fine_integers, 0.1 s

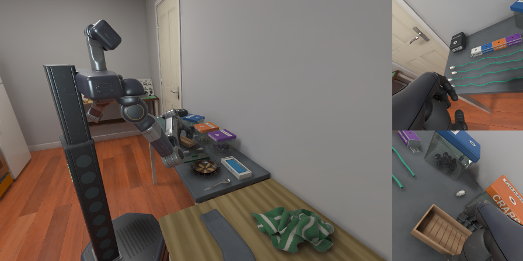R 483 -12 35, 0 0 -100, 99 12 0, 55, tips 16 11 124, 21 81 125, 4 81 125, -12 81 121, -28 79 109. L 364 480 214, 0 0 -100, -97 -25 0, 8, tips 17 -30 106, 18 -64 108, 7 -44 74, -10 -40 66, -21 -39 60. Base. Camera -192 -915 559, 61 70 -37, 76 -66 1
48288,-1156,3546,-20773,-23529,25,5513,1604,1092,12435,2124,8098,12524,401,8111,12482,-1238,8075,12132,-2757,7909,10924,36422,47987,21382,-24807,19253,-2,845,1726,-3038,10631,1791,-6393,10770,650,-4373,7428,-953,-4045,6613,-2101,-3918,5979,0,0,0

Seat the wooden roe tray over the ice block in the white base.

46460,-4755,5095,-21180,-23162,46,4017,1511,2814,12234,2104,7165,12454,407,7595,12393,-1198,7812,12093,-2753,7834,10934,36409,47966,21395,-24803,19251,0,879,1719,-3086,10571,1786,-6407,10776,649,-4375,7440,-961,-4077,6616,-2045,-3916,5982,0,-3,1
